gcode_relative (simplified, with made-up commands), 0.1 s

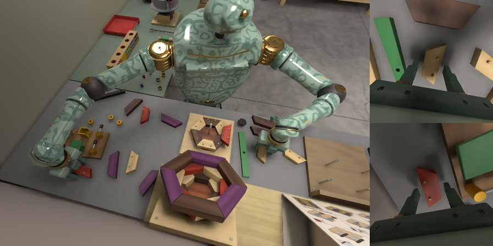R 518 -622 36, -1 0 -100, -94 33 1, 56. L 490 194 36, 0 -1 -100, 42 91 0, 55. Base. Camera 759 -179 790, -50 3 -87, 7 100 -1

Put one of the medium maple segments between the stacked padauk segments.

T1 G91 G1 X0.3 Y0.7 Z-2.9
T2 G91 G1 X-0.2 Y0.3 Z-3.4
